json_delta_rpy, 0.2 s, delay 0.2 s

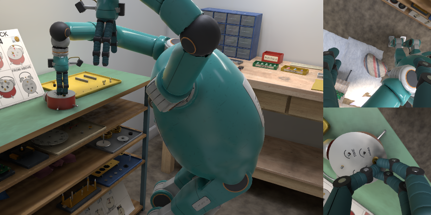R 520 -12 71, 1 1 -100, -49 87 0, 0, tips 0 -3 141, 12 7 142, -12 -1 142. L 247 363 328, 0 0 -100, 0 -100 0, 126, tips 0 75 145, 12 -74 147, -12 -74 147. Base. Camera 14 1334 559, 8 -93 -36, -99 -11 6

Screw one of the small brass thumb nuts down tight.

{"right": {"position": {"x": 0.4, "y": -0.1, "z": 8.1}, "rotation": {"roll": -0.1, "pitch": 0.0, "yaw": 0.4}}}
